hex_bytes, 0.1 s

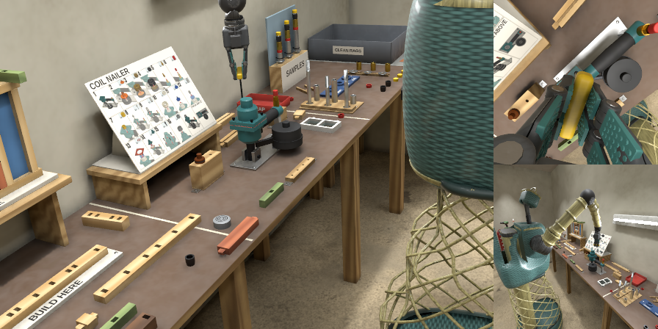R -74 545 1895, 0 100 0, 100 0 1, 17. Base. Camera 845, -4 42 91, 100 9 0

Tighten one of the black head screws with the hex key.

8067FA80980C7DF566FFF800800800
